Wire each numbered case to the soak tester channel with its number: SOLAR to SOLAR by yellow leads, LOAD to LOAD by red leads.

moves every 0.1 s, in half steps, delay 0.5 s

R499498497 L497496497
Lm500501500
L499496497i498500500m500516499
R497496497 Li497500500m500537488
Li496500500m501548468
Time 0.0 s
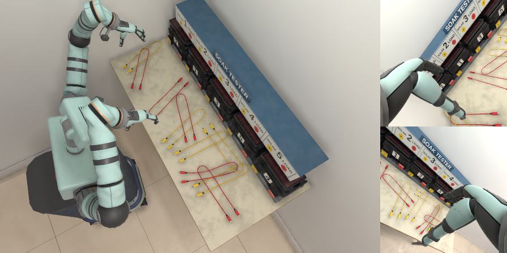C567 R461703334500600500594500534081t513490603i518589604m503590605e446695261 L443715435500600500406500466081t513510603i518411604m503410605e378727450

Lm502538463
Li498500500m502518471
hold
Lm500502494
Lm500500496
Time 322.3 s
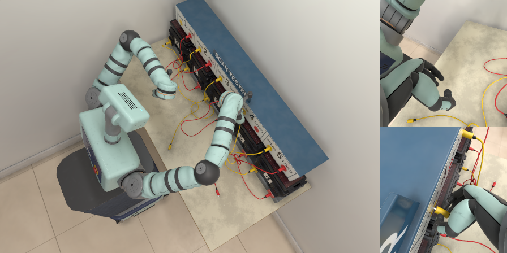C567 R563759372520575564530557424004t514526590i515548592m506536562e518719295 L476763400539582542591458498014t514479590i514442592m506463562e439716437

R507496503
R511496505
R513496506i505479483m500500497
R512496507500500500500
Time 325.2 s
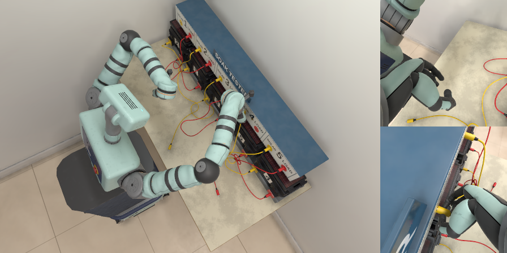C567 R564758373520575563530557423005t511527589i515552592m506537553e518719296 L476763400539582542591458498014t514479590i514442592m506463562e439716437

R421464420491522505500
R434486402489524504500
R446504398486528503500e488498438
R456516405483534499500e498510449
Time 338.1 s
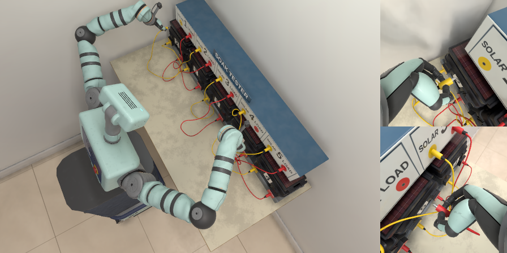C567 R558759341507573568549557433001t515529589i515548591m506537553e514724259 L474759493571567479531443424001t516471589i515452591m506462552e381734459

R500498496
L500496496
hold
hold
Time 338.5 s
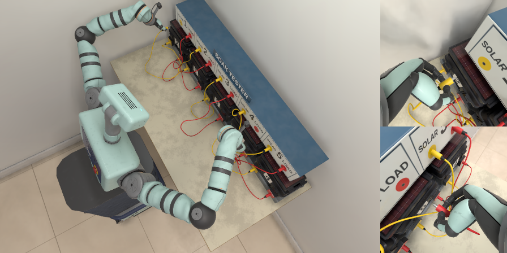C567 R558759341507573568549557433001t515529589i515548591m506537553e514725259 L474759493572566479531443424002t516472590i515452591m506462552e380735459

hold
hold
hold
R520496513498500506500 L519496511500504504500
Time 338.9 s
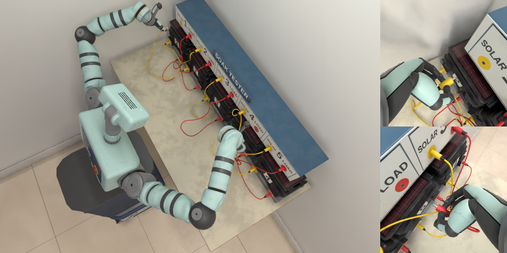C567 R558759341507573568549557433001t515529589i515548591m506537553e514725259 L474759492572566479531443424002t516472590i515452591m506462552e381735459

R544496525495498511500 L542494523499506508500
R550500530495498511500 L552498527499506508500t501489495i502511493
R545500528494498508500e517492562 L547498522498506506500t501487493i503513491e567478496
R534496521e512494553 L534494517499504502500t502484492i503515489
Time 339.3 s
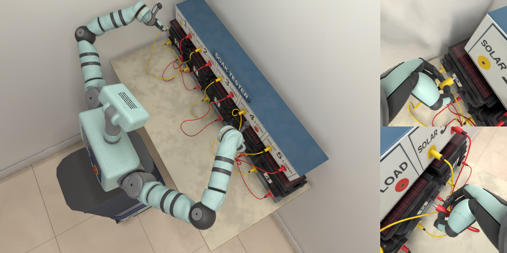C567 R558759341507573568549557433001t515529589i515548591m506537553e514725259 L474759492572566479531442424002t516472590i515452591m506462552e381735459

R524492515 L521490511t502483491i502517487
R511494505 L509494504t503481489i504518485
Rt504520489i505480483 Lt502484492i503516489
R499498497 Lt502489495i502512492m500500499
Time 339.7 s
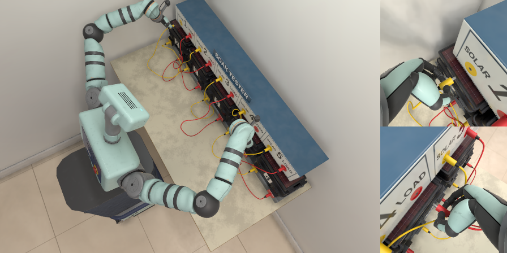C567 R567760346500576565545558432001t515529589i515548591m506537553e517724268 L483760497567570475531443424002t516472590i517452591m506462552e391731460

Lt502492497i502509494
hold
Li501510494
hold
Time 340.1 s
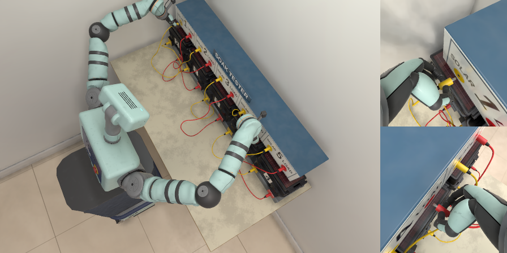C567 R572759349500577564545557432001t515529589i515548591m506537553e519723276 L487759500566570474530443424001t515471589i516452591m506462552e399729459

L498494499i497510493m500500501
hold
Lt504491496i495510493
L497496497
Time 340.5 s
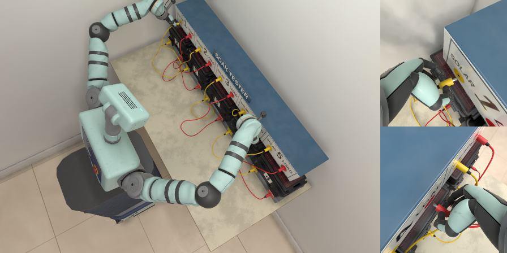C567 R572759349500577564545557432001t515529589i516548591m506537553e519723276 L487759500567570474530443424002t515471590i519452591m506462552e399729459

hold
hold
Lt503491496i501510494
hold
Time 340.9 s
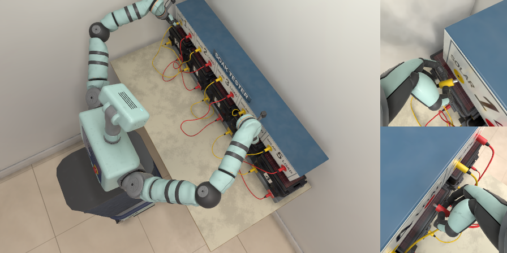C567 R572759349500577564545557432001t515529589i516548591m506537553e519723276 L487759500567570474530443424001t514471590i521453591m506462552e399729459

hold
hold
hold
hold
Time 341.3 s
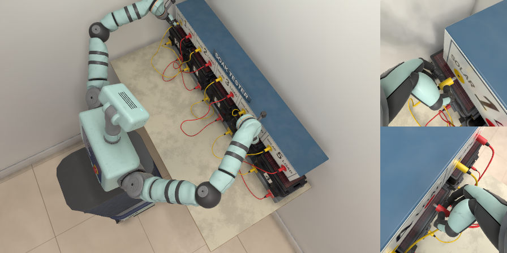C567 R572759349500577564545557432001t515529589i516548591m506537553e519723276 L487759500567570474530443424002t516472590i517452591m506462553e399729459

R502496501 L500498496
R507496503 L502500496
R507498503 L505498498
R506498502 L504496500
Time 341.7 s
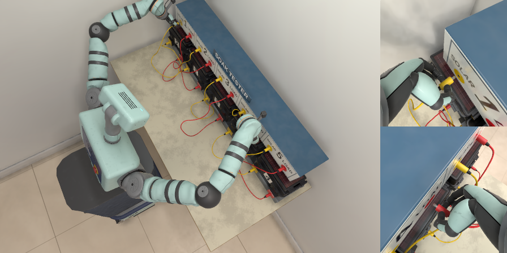C567 R572759349500577564545557432001t515529589i516548591m506537553e519723276 L487759500567570474530443424002t518472590i516452591m506462553e399729459

R506496501 L504496500
R504496500 L506496501
L506496501
L506496502t500491496i502509494
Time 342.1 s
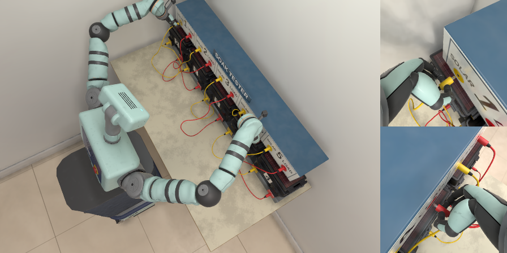C567 R573759350500577564545557432001t515529589i516548591m506537553e519723277 L488759500567570474530443424002t518472590i516452591m506462553e399729459

R502498501 Lt500489496i502510494
L503498499t501487494i503512492
Lt501485492i503515490
Lt502482490i504517488
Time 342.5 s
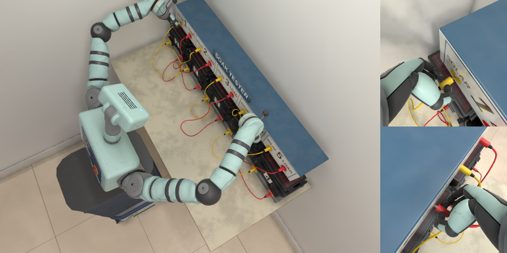C567 R574759350500577564545557432001t514529589i516548590m506537553e519723278 L489759500567570474530443424002t518472590i516452591m506462553e401728459

Lt502480488i504518486
L501496498499498502500t503479487i505520484
L503494499496488509500
L503494499494478515500
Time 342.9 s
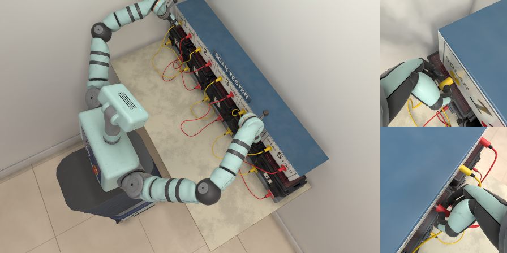C567 R574759350500577564545557432001t514529589i516548590m506537553e519723279 L490759501567570474530443424002t516472590i515452591m506462553e402728459

L507494499494480513500t503480488
Rt505520490 L508494501496486509500
L509496504497490507500
L511496505498492506500
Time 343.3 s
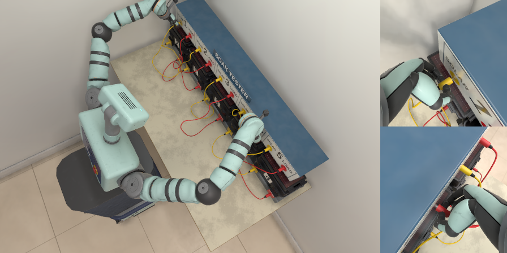C567 R574759351500577564545557431001t514529589i516548590m506537553e519723279 L490759501566571475533443425001t516471589i515452591m506462553e402728459

L508496506
L506496507
L507496503t504480486i505520484
L509496500
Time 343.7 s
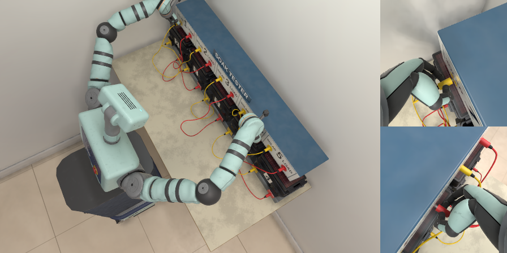C567 R574759350500577564545557432001t515529589i516548590m506537553e519723279 L490759501563575480547443432001t515470589i515452591m506462553e409726457

L510498498
L511500496
L509502500
hold
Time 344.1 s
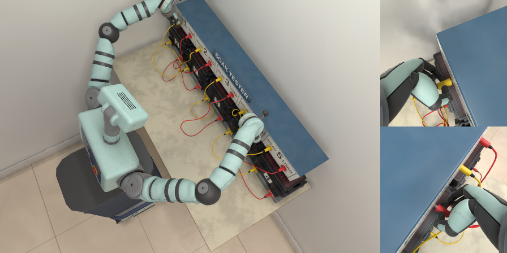C567 R574759350500577564545557432001t515529589i516548590m506537553e519723279 L491758502562576482550443434001t513470589i515451591m506462553e412725456

L506498502
L505496504
hold
L505496498
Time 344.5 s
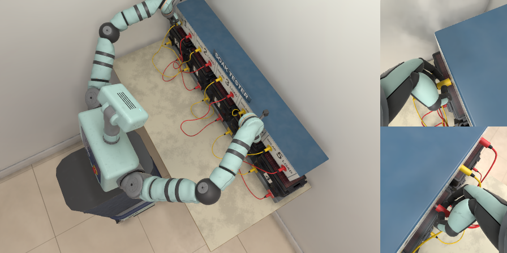C567 R574759351500577564545557432001t515529589i516548590m506537553e519723279 L491759501562576482550443434000t513469588i515451591m506462553e412725456

hold
hold
hold
R504498502498512506500
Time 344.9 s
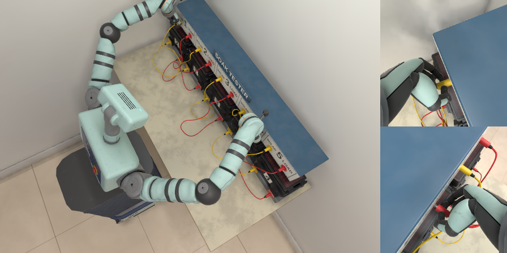C567 R574759350500577564545557432001t515529589i516548590m506537553e519723279 L492759502562576482550443434000t512470588i515451590m506462553e413726456

R507498505495524511500
R510500507496520509500
R511500505498510506500
R511500500499504502500
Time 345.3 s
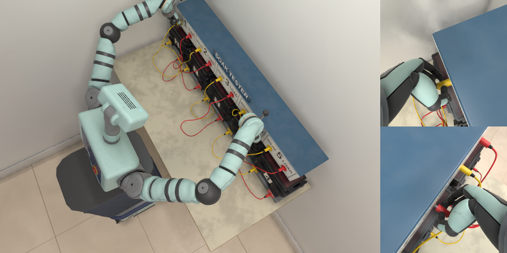C567 R574759351500577564545557432001t515529589i516548590m506537553e519723279 L492759502562576482550443434000t512470588i515451590m506462553e413726456

R512500498
R510498502
R507498505t508520489
R504500506
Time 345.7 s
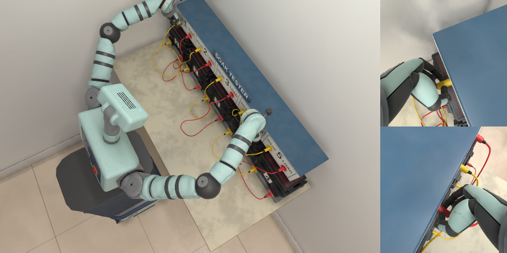C567 R575759351504578562532558425001t514530589i515548590m506537553e520722284 L492759502562576482550443434000t512470589i515451590m506462553e413726456

R504502506
R505504504
R507506503
R508504501
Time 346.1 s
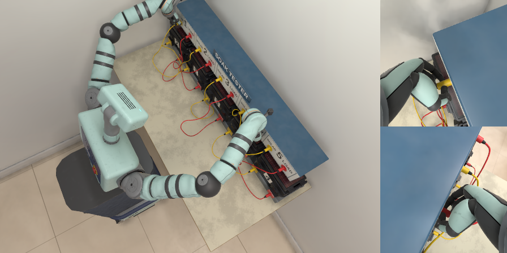C567 R575759352504578562531558425000t513530589i515548591m506537553e520722285 L492759502562576482550443434000t512470589i515451590m506462553e413726456

R509500500
hold
R507498503
hold
